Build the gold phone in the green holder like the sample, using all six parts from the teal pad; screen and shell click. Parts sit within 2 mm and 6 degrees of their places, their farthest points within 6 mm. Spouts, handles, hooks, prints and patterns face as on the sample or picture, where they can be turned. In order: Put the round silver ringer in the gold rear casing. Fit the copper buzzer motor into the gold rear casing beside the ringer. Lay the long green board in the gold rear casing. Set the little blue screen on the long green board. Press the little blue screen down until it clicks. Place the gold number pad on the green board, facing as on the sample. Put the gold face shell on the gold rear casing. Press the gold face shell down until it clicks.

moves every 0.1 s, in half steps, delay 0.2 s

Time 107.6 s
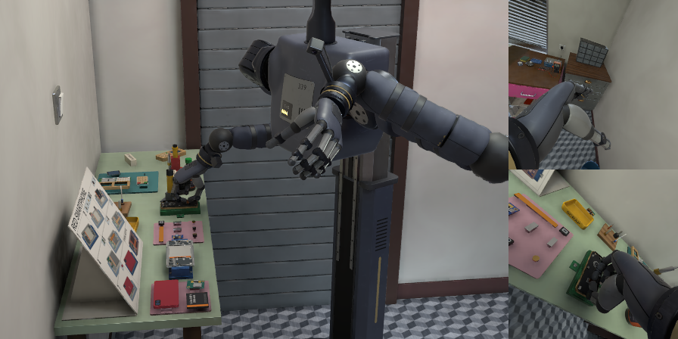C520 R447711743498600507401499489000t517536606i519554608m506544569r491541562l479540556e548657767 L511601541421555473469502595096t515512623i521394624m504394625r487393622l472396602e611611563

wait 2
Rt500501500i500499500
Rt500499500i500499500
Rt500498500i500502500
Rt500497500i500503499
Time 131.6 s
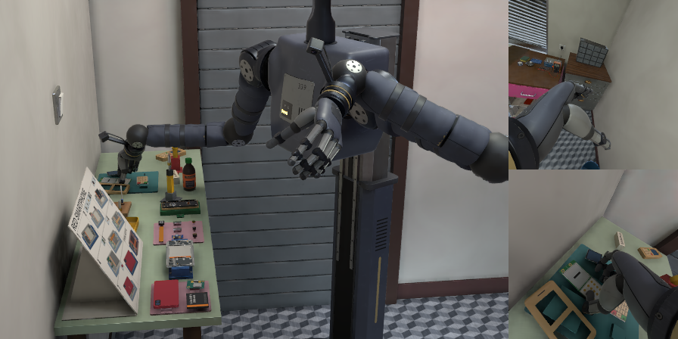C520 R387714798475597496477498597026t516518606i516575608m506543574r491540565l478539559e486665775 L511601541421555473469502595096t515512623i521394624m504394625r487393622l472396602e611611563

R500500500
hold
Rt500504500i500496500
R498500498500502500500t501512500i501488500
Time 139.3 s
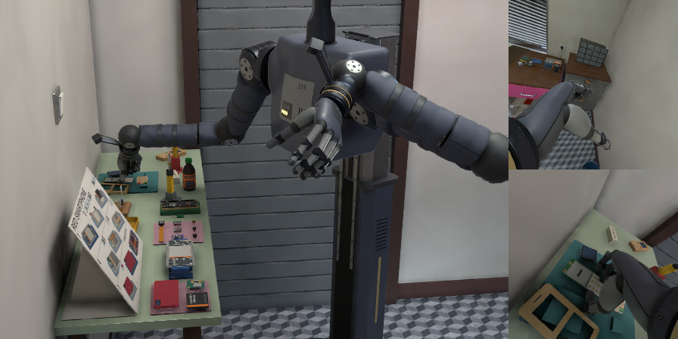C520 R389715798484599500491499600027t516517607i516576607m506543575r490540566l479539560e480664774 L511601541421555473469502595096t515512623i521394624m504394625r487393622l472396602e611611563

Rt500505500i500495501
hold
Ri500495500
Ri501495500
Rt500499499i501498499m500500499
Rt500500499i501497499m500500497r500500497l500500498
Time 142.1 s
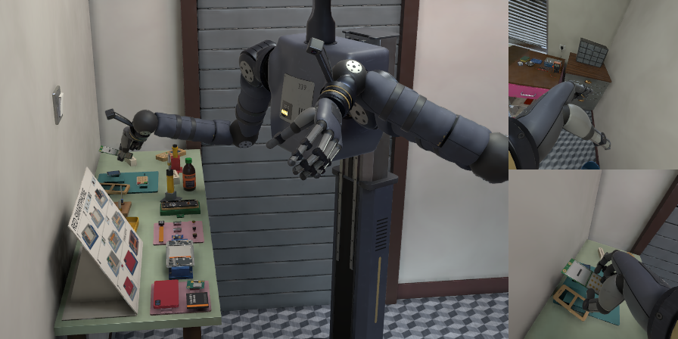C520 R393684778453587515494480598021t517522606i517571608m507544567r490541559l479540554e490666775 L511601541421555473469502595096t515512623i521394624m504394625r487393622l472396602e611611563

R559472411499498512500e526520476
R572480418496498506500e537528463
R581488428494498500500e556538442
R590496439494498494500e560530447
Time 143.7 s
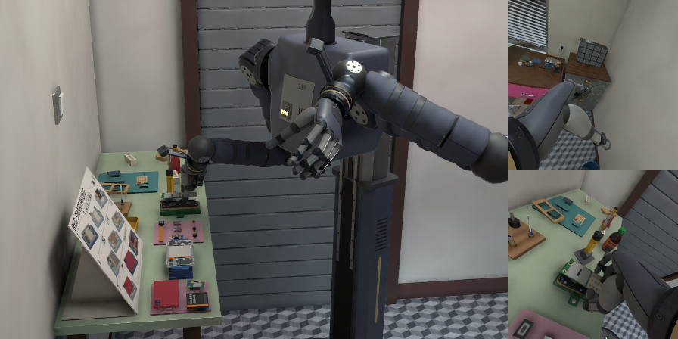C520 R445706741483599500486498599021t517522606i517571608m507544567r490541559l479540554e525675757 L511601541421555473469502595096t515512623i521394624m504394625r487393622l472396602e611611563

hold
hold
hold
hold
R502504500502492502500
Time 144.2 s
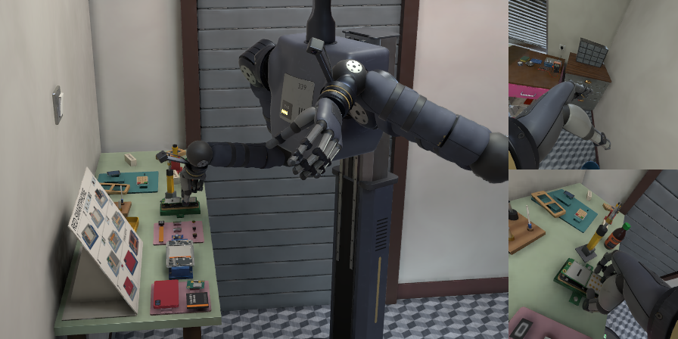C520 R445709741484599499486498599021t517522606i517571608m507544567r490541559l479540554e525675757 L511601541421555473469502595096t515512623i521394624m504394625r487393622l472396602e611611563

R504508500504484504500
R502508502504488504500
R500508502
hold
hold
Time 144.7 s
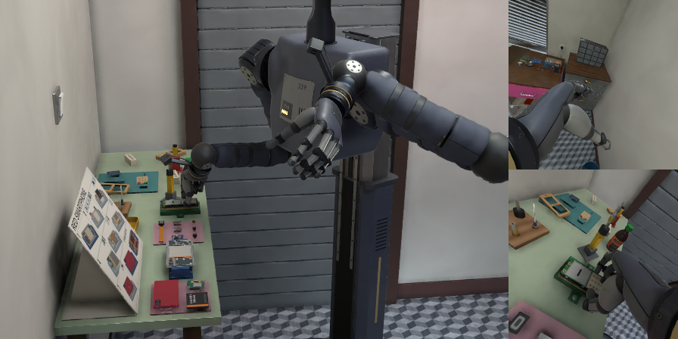C520 R446710741483598501479496598021t517522606i517571608m507544567r490541559l479540554e527673760 L511601541421555473469502595096t515512623i521394624m504394625r487393622l472396602e611611563

hold
hold
R498500498502502498500
R498498498502502496500
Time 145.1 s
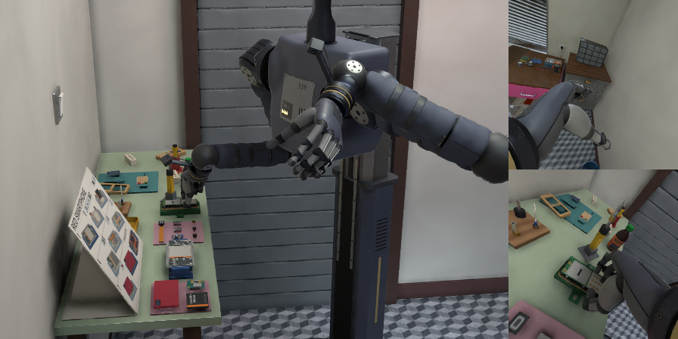C520 R445711741482598501479495598021t517522606i517572608m507544567r490541559l479540554e527673760 L511601541421555473469502595096t515512623i521394624m504394625r487393622l472396602e611611563

R498500498502500496500
R500502500
hold
hold
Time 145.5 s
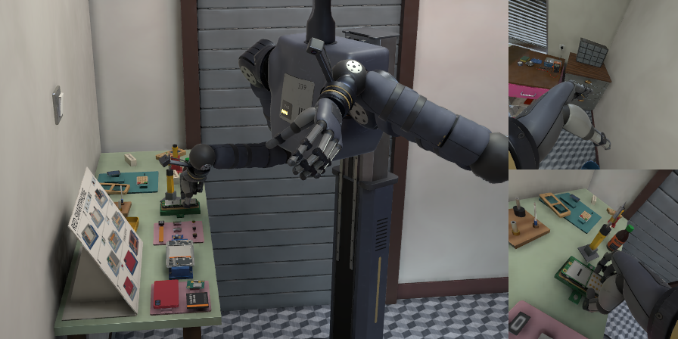C520 R445711741485599502479495598021t517522606i517572608m507544567r490541559l479540554e526674759 L511601541421555473469502595096t515512623i521394624m504394625r487393622l472396602e611611563

R500502500
hold
hold
R500500502t500501500i501494498r499501499
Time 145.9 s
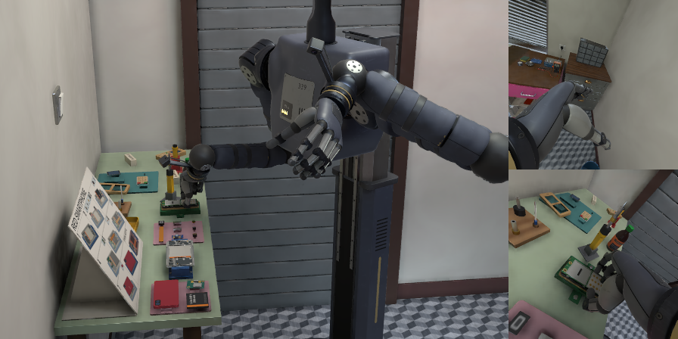C520 R445711741485599502479495598020t517522606i517572608m507544567r490541559l479540554e526674759 L511601541421555473469502595096t515512623i521394624m504394625r487393622l472396602e611611563

R502498502502498498500
R502500500
R500504500
hold
hold
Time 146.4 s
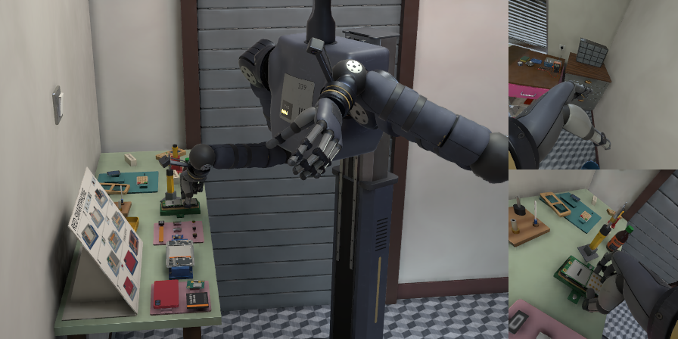C520 R446711741486599503478494597020t517522606i517571608m507544567r490542559l478541554e525674759 L511601541421555473469502595096t515512623i521394624m504394625r487393622l472396602e611611563

hold
R500502500i500498499
R500500500t500500501i500499500
Rt500498500i500502500
Rt499497500i500503500
Rt499496500
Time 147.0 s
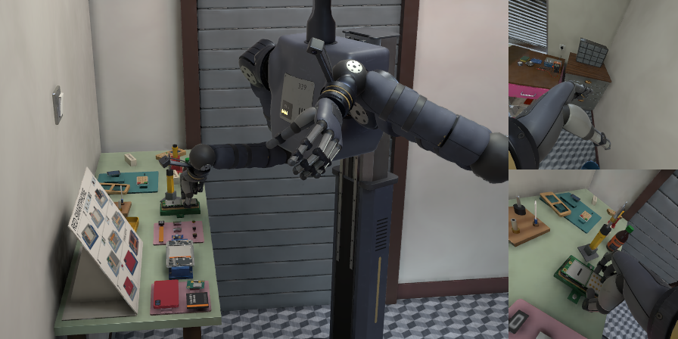C520 R446711741486599502478494597020t517522606i517571608m507544567r490542559l478541554e525674759 L511601541421555473469502595096t515512623i521394624m504394625r487393622l472396602e611611563

hold
hold
Ri499501500
R498498500t500501500i500501500m500500504r500498503l500500502
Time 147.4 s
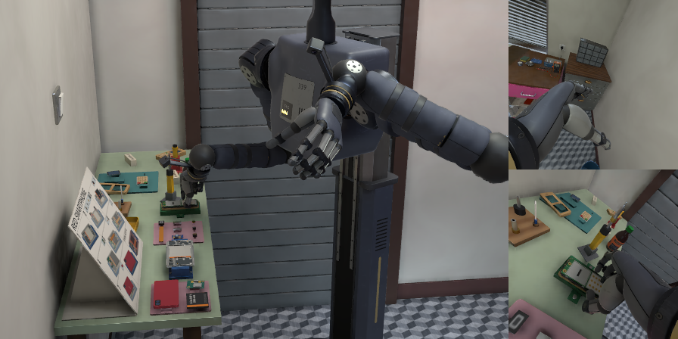C520 R446711741486599503478494597025t516519606i517574608m507544567r490542559l478541554e525674759 L511601541421555473469502595096t515512623i521394624m504394625r487393622l472396602e611611563

R500484500t500501500m500500505l500500503
R500466504m500500506r500498504
R501450514502498500500r500499503e489494519
R500438528502496498500l500500502e497494514
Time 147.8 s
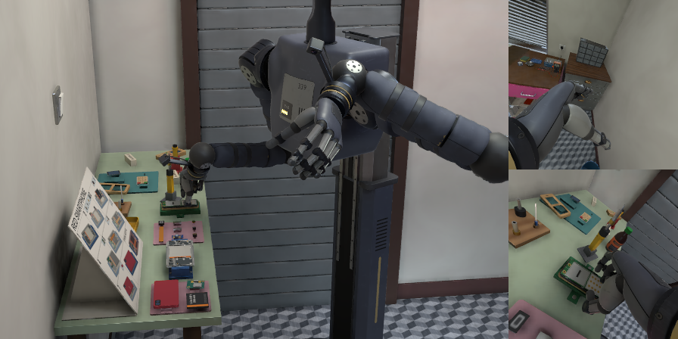C520 R446708741486599503478494597025t516519606i517575608m507543571r490540561l478540556e525674759 L511601541421555473469502595096t515512623i521394624m504394625r487393622l472396602e611611563

R502438554502494498500m500500501r500500502e515490513
R502444576502494498500
R493454593502494498500r500501502
R483466600504494498500l501499501
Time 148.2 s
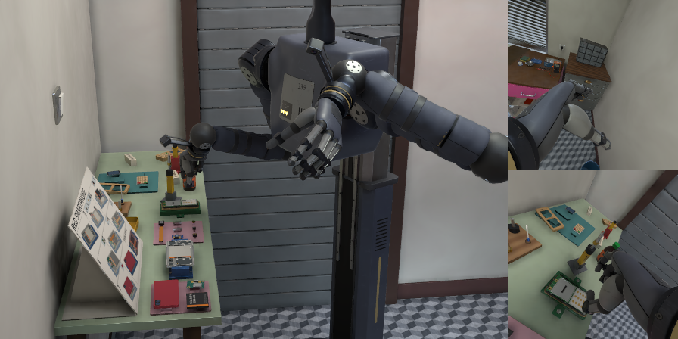C520 R446696750487599503475494597025t516519606i517575608m507543573r490539564l478540558e526672762 L511601541421555473469502595096t515512623i521394624m504394625r487393622l472396602e611611563

R470478601504494498500e499468546
R457488598502496498500e487472543
R447496592502496498500l500499501e471480538
R434502583502494498500e456488533
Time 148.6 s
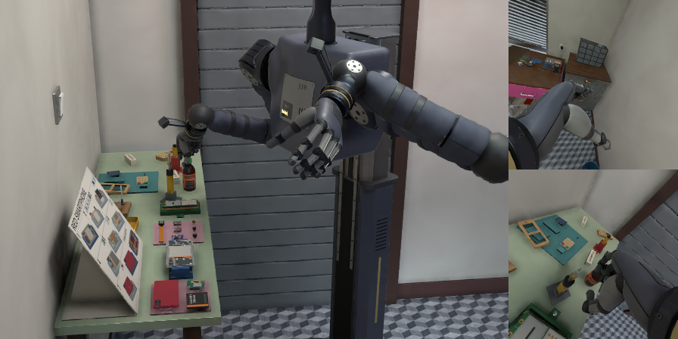C520 R441689771489599504470493595025t516519606i517575608m507543574r490540566l479540559e528666772 L511601541421555473469502595096t515512623i521394624m504394625r487393622l472396602e611611563

R423506574502494498500e444492530
R417510568502496500500e434492525
R410514561500496500500e427492522
R408516555500496500500l501500500e423492518
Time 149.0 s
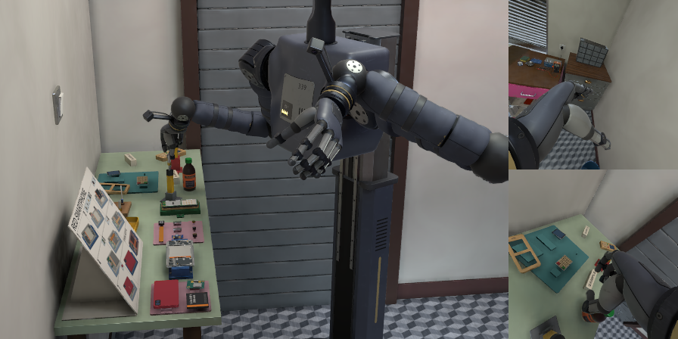C520 R426689789491599504466493594025t516519606i517575608m507543574r490540566l478539560e518662779 L511601541421555473469502595096t515512623i521394624m504394625r487393622l472396602e611611563

R406518551498498502500e423490512
R405522547498498504500
R407526545496498504500
R411532543494500506500
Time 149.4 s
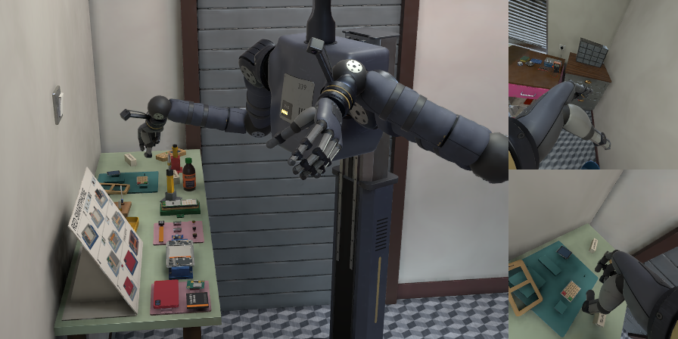C520 R406693801490599502464494593025t516519606i517575608m507543574r490540566l479539560e502660783 L511601541421555473469502595096t515512623i521394624m504394625r487393622l472396602e611611563

R421540538493502513500
R434546535493504517500
R456550525491506519500e477508484
R473548514492506521500
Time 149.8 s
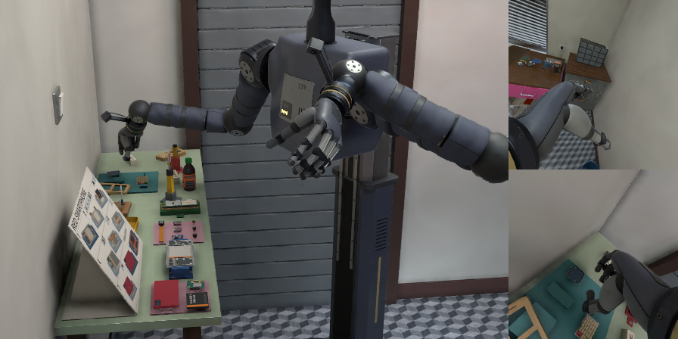C520 R387700810484599497465497593025t516519606i517575608m507543574r490540566l479539560e486659782 L511601541421555473469502595096t515512623i521394624m504394625r487393622l472396602e611611563

R488542505493504517500
R496532500497502510500
R500516500
R502506500500500502500
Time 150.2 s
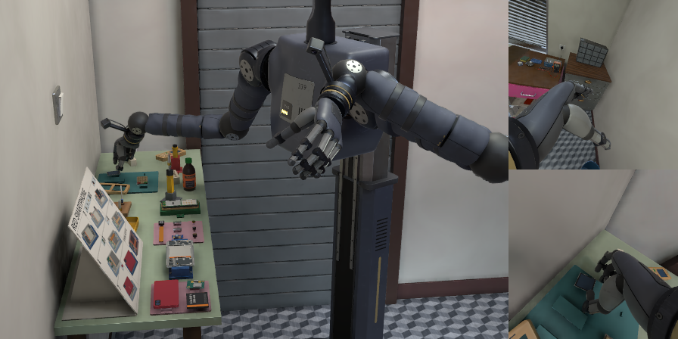C520 R381709813472596492468499595025t516519606i517575608m507543574r490540566l479539560e483661779 L511601542421555473469502595096t515512623i521394624m504394625r487393622l472396602e611611563

hold
hold
R500510500t500503500i500497500
R500520498t500502500i500497499r500500499l500500499
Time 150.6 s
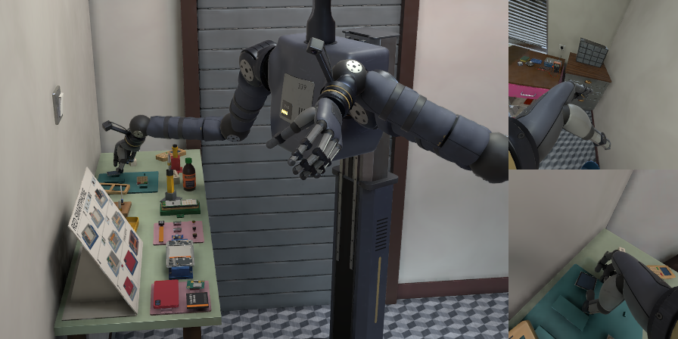C520 R381711813470595492468498595025t516519606i517575608m507543574r490540566l479539560e484662778 L511601541421555473469502595096t515512623i521394624m504394625r487393622l472396602e611611563

R498520498t500502500i500497500r501500500l500501500
R496512500i500498499r500500499l500500499
R498504500i500499500r500500501l500500501
Ri500498500r499500500l501500500
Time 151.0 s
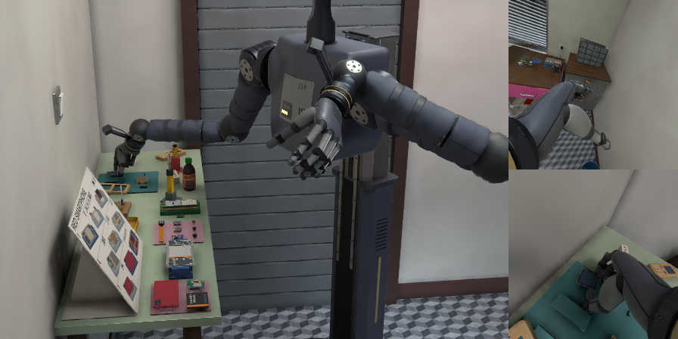C520 R381714813470595492468498595022t516521606i517572608m507543574r490540566l479539559e483663777 L511601541421555473469502595096t515512623i521394624m504394625r487393622l472396602e611611563

Ri500501500r500500501l500500501
Ri500501500
hold
R500502500
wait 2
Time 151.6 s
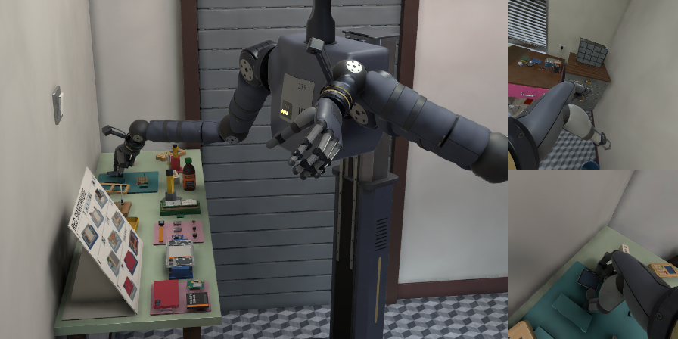C520 R381714813470595492468498595021t516521606i517572607m507543574r490540566l478539560e483663776 L511601541421555473469502595096t515512623i521394624m504394625r487393622l472396602e611611563

hold
Rt501505500i501495500
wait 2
Rt500499500i500499500
Rt500501499i500497499m500500498r500500497l501500498
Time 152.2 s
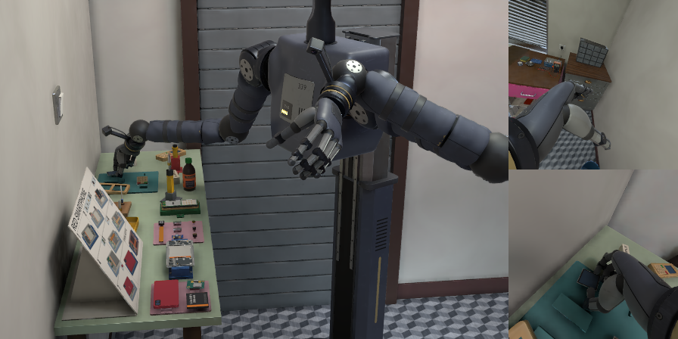C520 R381715813470595492468498595018t517523606i517570607m507543574r490540566l478539560e483663776 L511601541421555473469502595096t515512623i521394624m504394625r487393622l472396602e611611563

Rm500500497l501500497
Rt500503499i500497499m500500497r500500497
Rt500503499m500500497r500500497l500500497
R500498500i501496499m500500497r500500497
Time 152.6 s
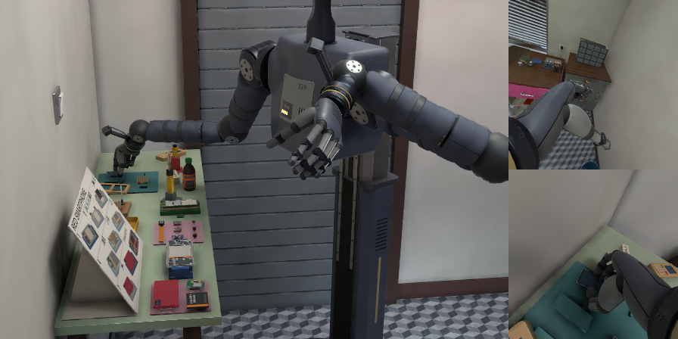C520 R381715813470595492468498595017t517524606i517569608m507543571r490540564l479539558e483663776 L511601541421555473469502595096t515512623i521394624m504394625r487393622l472396602e611611563

R500496500m500500497r500500497l500500498
R500488500m500500497r500501498l500501498
R500476500
R502458498
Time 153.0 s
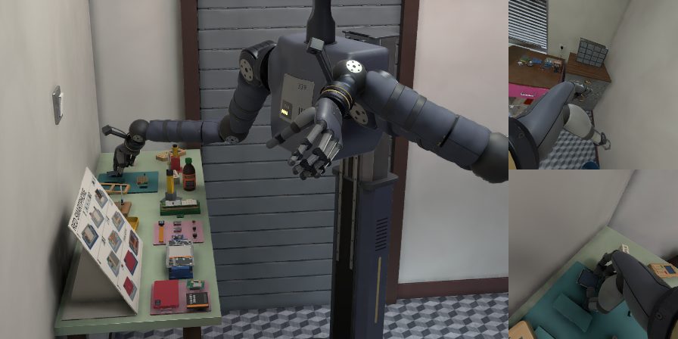C520 R381714813470595492468498595017t517524607i517569608m507543568r490540561l479539555e483663776 L511601541421555473469502595096t515512623i521394624m504394625r487393622l472396602e611611563

R506442494502502502500m500501500r500501499
R513428481502502506500e525496514
R524420466504502506500e533498514
R531420454504502506500
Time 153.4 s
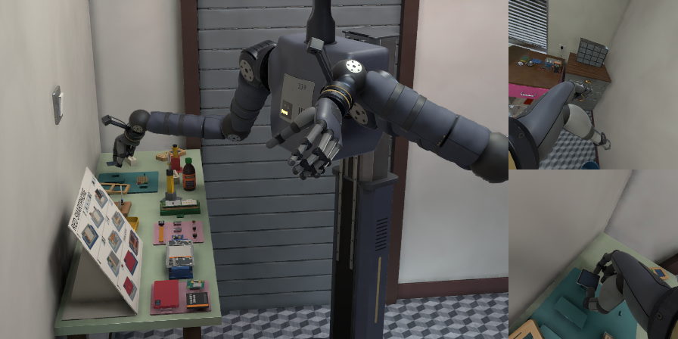C520 R382703812469595493469497595017t517524607i518569608m507544566r490541559l479540554e484662778 L511601542421555473469502595096t515512623i521394624m504394625r487393622l472396602e611611563

R536426439505502508500
R537436427505502510500
R536444419505502510500e531516486
R536452413505500510500e527516484
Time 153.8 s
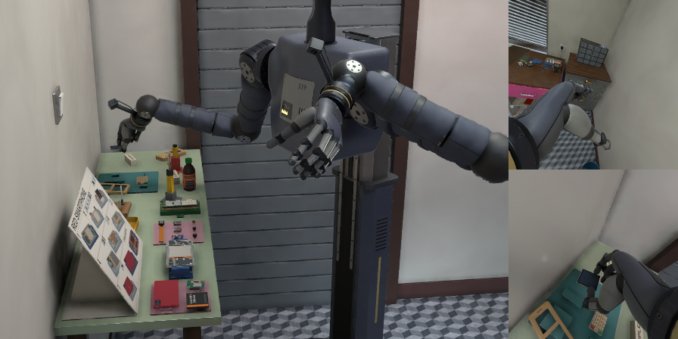C520 R389686801463593497471491595018t517524607i518569608m507544567r490542559l479540554e492663779 L511601541421555473469502595096t515512623i521394624m504394625r487393622l472396602e611611563

R537462409503502512500e524520478
R539468407503502514500e522524474
R539472405503502514500e520524470
R541476405501502514500e520522468
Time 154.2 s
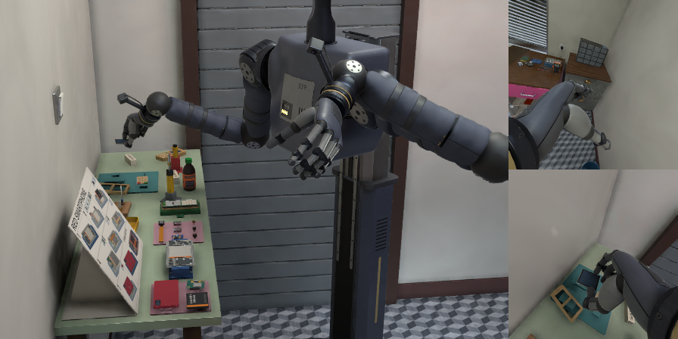C520 R397676782455589501474486595018t517524607i518569608m507544567r490542559l479540554e498667775 L511601542421555473469502595096t515512623i521394624m504394625r487393622l472396602e611611563

R545480406499502514500e524522466
R553488410499502512500e529522464
R562496415497502512500e539520465
R570508422497502510500e554516468
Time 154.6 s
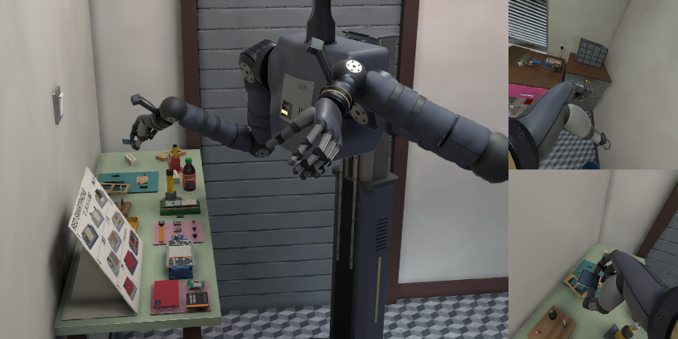C520 R406671762445584503477482596018t517524607i518569608m507544567r490542559l479540554e503672769 L511601541421555473469502595096t515512623i521394624m504394625r487393622l472396602e611611563

R575522432496502506500e568508471
R578540446496502502500e582498474
R575556458494502496500e583488486
R566570471493504490500e557478514
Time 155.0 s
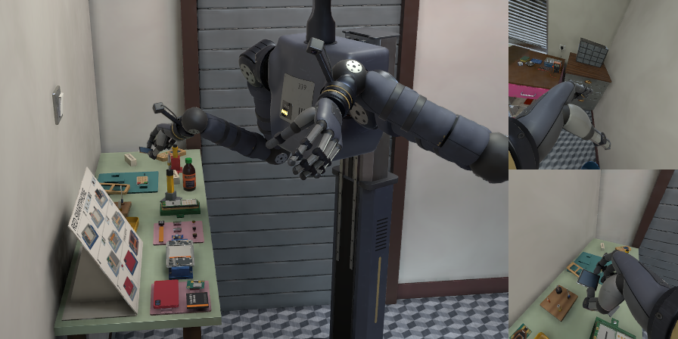C520 R422673746440580502480482596018t517524607i518569608m507544567r490542559l479540554e514675762 L511601541421555473469502595096t515512623i521394624m504394625r487393622l472396602e611611563

R555580482495504484500e539480517
R539586489494504478500e519490509
R524582494492506473500e494498504
R512572497492506471500e476504504
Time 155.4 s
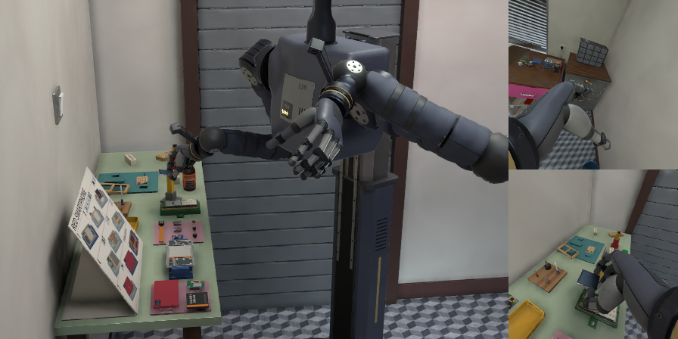C520 R435687741445584501482487597017t517524607i518569608m507544567r490542559l479540554e528671762 L511601541421555473469502595096t515512623i521394624m504394625r487393622l472396602e611611563

R504560500492506471500e473512494
R502546500494504476500
R500534500497502488500t499502499
R500520500500500496500i500497498
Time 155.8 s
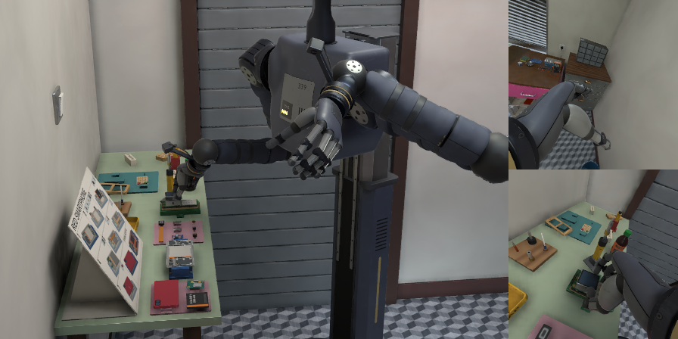C520 R439705740466594498485497599017t517524606i518569608m507544567r490542559l479540554e525672762 L511601541421555473469502595096t515512623i521394624m504394625r487393622l472396602e611611563

R500508502500500498500m500500501r500500501
Rl500500501
R500500500
hold
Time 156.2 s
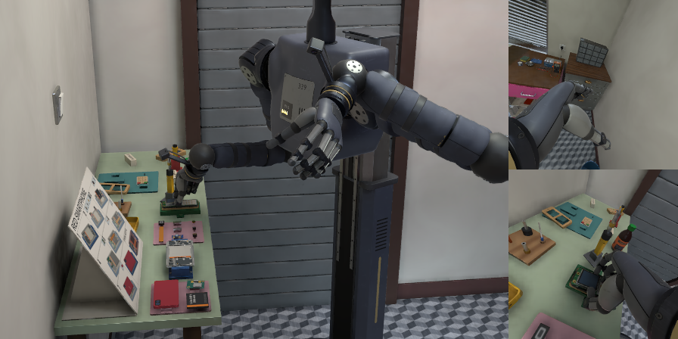C520 R439709740469595497485498599017t517524606i517569607m507544567r490542560l478540554e525673761 L511601541421555473469502595096t515512623i521394624m504394625r487393622l472396602e611611563

R500500500
R500504500
R500506500
R500506500
R500506500
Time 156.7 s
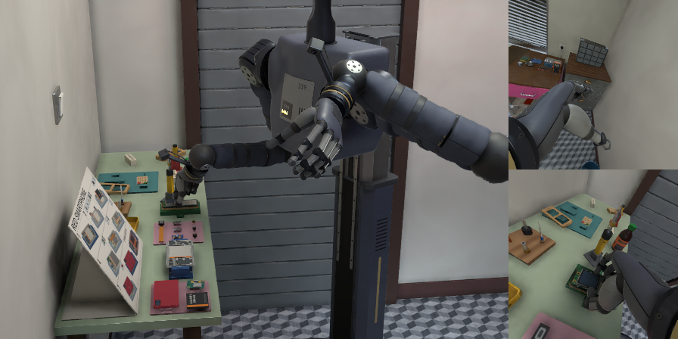C520 R439709740469595497485498599017t517524606i517569607m507544568r490542560l478540555e525673760 L511601541421555473469502595096t515512623i521394624m504394625r487393622l472396602e611611563

hold
R500500500500502500500
hold
hold
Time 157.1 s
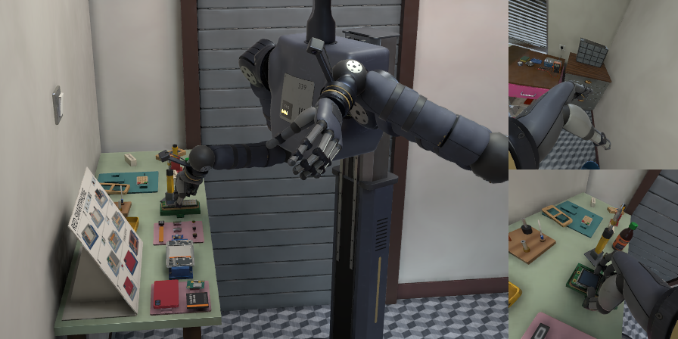C520 R439710740469595497485498599017t517524606i517569607m507544568r490542560l478540555e525673760 L511601541421555473469502595096t515512623i521394624m504394625r487393622l472396602e611611563

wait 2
Rt500501500
Ri500498500
Rt500499500i500501500
Rt500498500i500502500
Rt500497500i500503500
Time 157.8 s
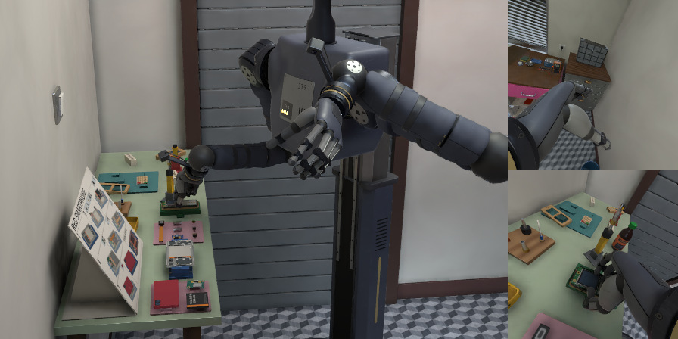C520 R439710740469595497486498599018t517524606i517569607m507544568r490542560l478540555e525673760 L511601541421555473469502595096t515512623i521394624m504394625r487393622l472396602e611611563

hold
hold
R500496502m500499503r500500502l500500502
R500490502m500499505r500498503l501499503
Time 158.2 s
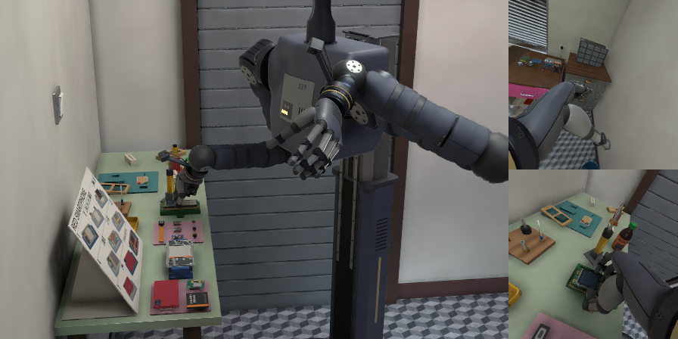C520 R439710740469595497486498599022t517521606i517572608m507544568r490542560l478540555e525673760 L511601541421555473469502595096t515512623i521394624m504394625r487393622l472396602e611611563

R500488500m500499505r500498503
Rr500499503l501499503
Rm500500502l500500502
Rr500500502
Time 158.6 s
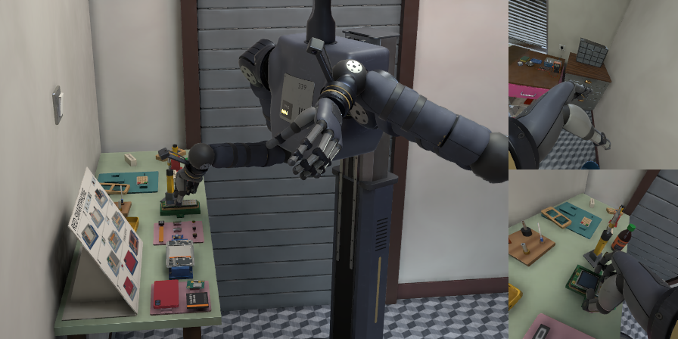C520 R439709740469595497486498599021t517521606i517572608m507543572r490540563l479539557e525673760 L511601541421555473469502595096t515512623i521394624m504394625r487393622l472396602e611611563

Rt500501500i500499500
R498500500500500496500t500505500i500495500
R494500500501500490500
R492500501503500486500i500495500
R492500499503500484500t500502500i500496500
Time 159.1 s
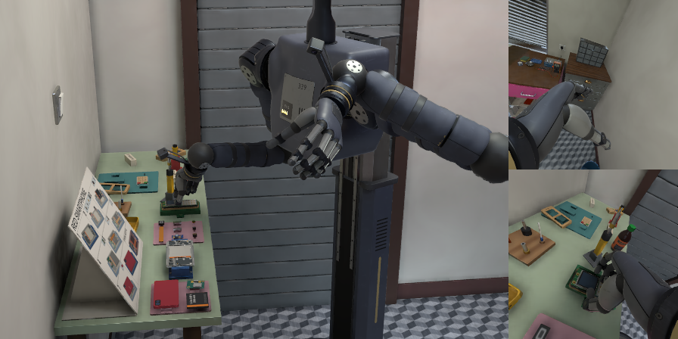C520 R439708740471596498486498599018t517523607i517569608m507543574r491540566l479539559e524674760 L511601541421555473469502595096t515512623i521394624m504394625r487393622l472396602e611611563

R492500499503500486500t500502500
R494500500503502486500i500498500
R496504500501502488500t501503500e483510485
R498510500t500501499i500497499
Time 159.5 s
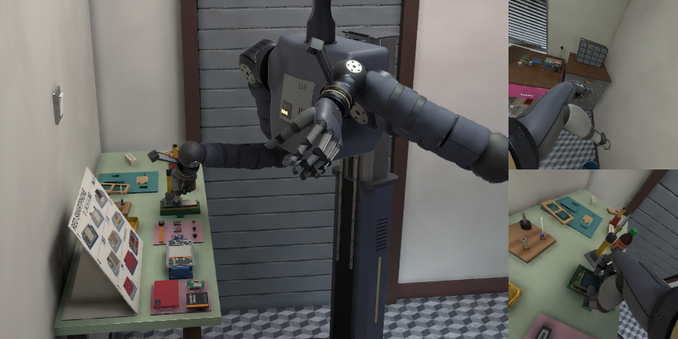C520 R438709740482598500486498599012t517527607i517565608m507543574r491540566l479539559e518676758 L511601541421555473469502595096t515512623i521394624m504394625r487393622l472396602e611611563

R500516500t501505498i501493498m500500498r500501498l500500498
R500518500t500501499i500498499m499500500r500501500l501500500
R500524500t500503500i500498499m500500499r500501499l500500499
R500530500t500504501i500499500m500500497r500500497l500500497
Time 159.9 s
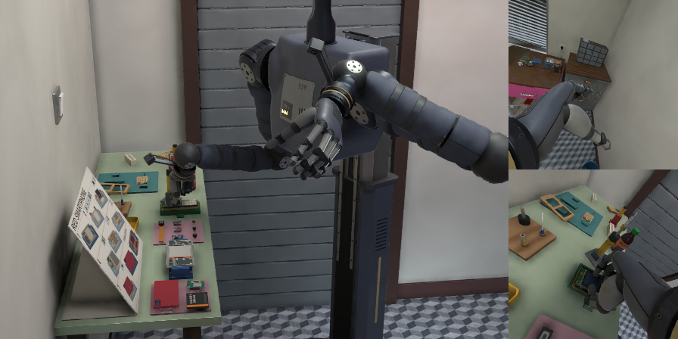C520 R437710740486599500487498599007t517530605i518561606m507543573r491540565l479539558e516677756 L511601541421555473469502595096t515512623i521394624m504394625r487393622l472396602e611611563

R500532502t501502502i500500502l500500497
Rm500500497
R500530506t500499503i500500502m500500497r499500497l501501498
Rt500498503i499501502r499501498l500501498
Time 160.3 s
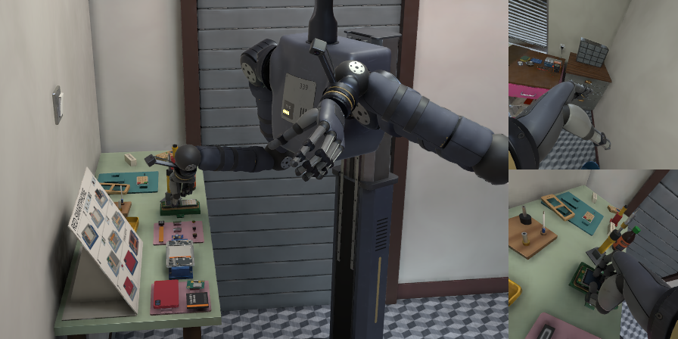C520 R437711739484599500487498599003t518533602i519561605m506543570r491540562l479539556e516677755 L512601541421555473469502595096t515512623i521394624m504394625r487393622l472396602e611611563

Rt500497503l500501499
Ri499502503m500500501r500501501l500500501
Rm500500502r500500502
Ri499502503l500499502
Rt500499504i499501503l500500501
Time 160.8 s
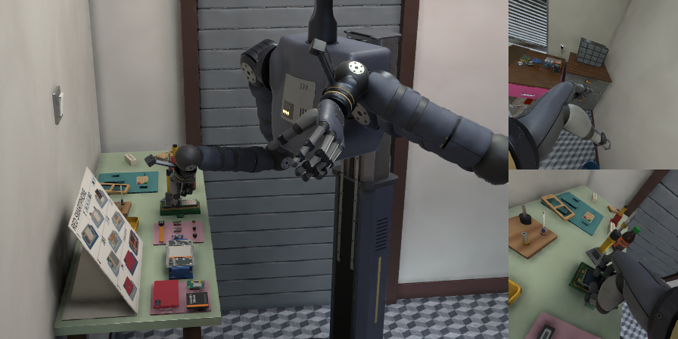C520 R437711739484599500487498599004t518533602i519561604m506543568r490541560l479540555e516677755 L512601541421555473469502595096t515512623i521394624m504394625r487393622l472396602e611611563

R500528506t500499503m500501499r500500499l501500500
R500510506t500498504i499503503m500501500r500500499
R500484506t500493504i499508503m500500502r500500502l501500501
R496460500502496502500t499491503i498512502m500501503r500499504l500500502
R491440489505490508500t499491501i499511501m500500505r500499505e491502493
R483426481507482510500t499493500i499506500r500500502l500500502e485508483
